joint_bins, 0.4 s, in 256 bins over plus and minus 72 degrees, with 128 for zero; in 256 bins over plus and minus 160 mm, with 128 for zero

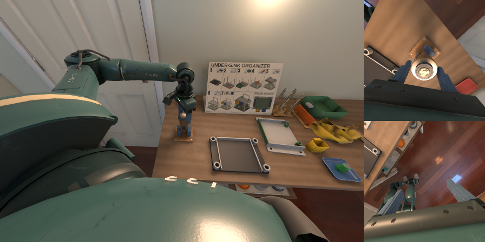R joints 1 108 13 124 113 -91 37, 320 -359 297, 0 0 -100, 0 -100 0, 110. L joints 87 64 -94 111 -93 84 -157, 419 289 140, 0 -1 -100, 42 91 -1, 65. Torso joints 465. Base. Head 38 47. Camera 92 49 543, 54 42 -73, 62 -79 0

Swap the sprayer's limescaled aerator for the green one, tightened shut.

128 128 128 128 128 128 128 255 128 128 128 128 128 128 133 113 128 128 128 128 128 128
